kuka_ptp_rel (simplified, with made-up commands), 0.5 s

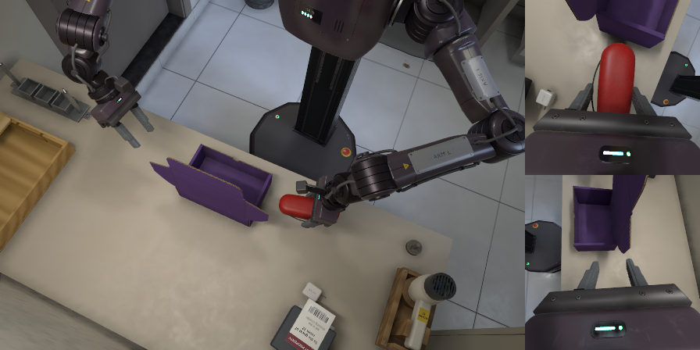R joints 111 56 -121 82 -52 42 -153, 576 -260 215, 11 59 -80, 97 11 21, 50. L joints 71 55 -76 101 -75 -3 -118, 497 191 118, 10 -29 -95, -94 -33 0, 69. Torso joints 723. Base. Camera 834 221 1048, -35 -18 -92, -51 86 3

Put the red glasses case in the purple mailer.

R: PTP_REL {A1 0.02, A2 0.10, A3 0.01, A4 0.14, A5 0.02, A6 -0.08, A7 0.01}
L: PTP_REL {A1 3.34, A2 -16.84, A3 -3.92, A4 -3.56, A5 0.49, A6 -7.90, A7 21.91}
L: GRIP(59.2)
